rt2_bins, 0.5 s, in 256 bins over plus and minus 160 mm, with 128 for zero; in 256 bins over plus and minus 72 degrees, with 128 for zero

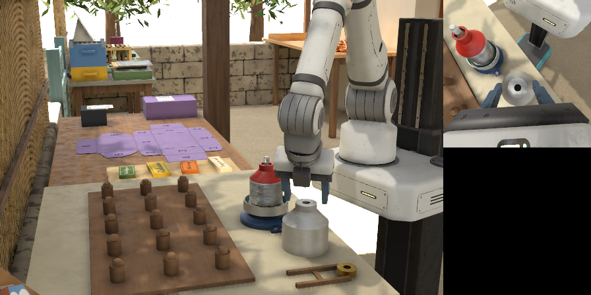R 410 159 107, -38 -32 -87, -66 76 0, 66. Camera 1128 961 511, -52 -81 -27, -84 54 -1

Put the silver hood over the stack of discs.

0 128 128 120 128 128 128 103
